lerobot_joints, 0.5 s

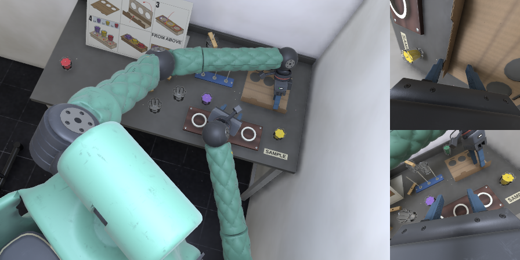R joints 19 10 -56 120 -12 -81 -139, 619 147 155, 75 25 -62, 31 -95 0, 56. L joints 51 23 -58 66 80 -88 -20, 861 91 29, -27 -38 -88, 74 51 -44, 54. Torso joints 869. Base. Camera 61 -101 1349, 31 22 -93, 76 -65 10
{"right_j1.pos": 18.5, "right_j2.pos": 10.4, "right_j3.pos": -55.5, "right_j4.pos": 120.0, "right_j5.pos": -12.1, "right_j6.pos": -81.2, "right_j7.pos": -139.5, "right_grip.pos": 51, "left_j1.pos": 51.1, "left_j2.pos": 22.8, "left_j3.pos": -57.8, "left_j4.pos": 66.1, "left_j5.pos": 79.7, "left_j6.pos": -87.9, "left_j7.pos": -20.5, "left_grip.pos": 49, "t1.pos": 869.4, "forward.pos": 0.0, "left.pos": 0.0, "turn_left.pos": 0.0}

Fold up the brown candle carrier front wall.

{"right_j1.pos": 18.6, "right_j2.pos": 10.4, "right_j3.pos": -55.5, "right_j4.pos": 120.0, "right_j5.pos": -12.0, "right_j6.pos": -81.2, "right_j7.pos": -139.5, "right_grip.pos": 51, "left_j1.pos": 51.2, "left_j2.pos": 22.6, "left_j3.pos": -59.2, "left_j4.pos": 66.3, "left_j5.pos": 77.6, "left_j6.pos": -87.6, "left_j7.pos": -20.2, "left_grip.pos": 50, "t1.pos": 868.7, "forward.pos": 0.0, "left.pos": 0.0, "turn_left.pos": 0.0}
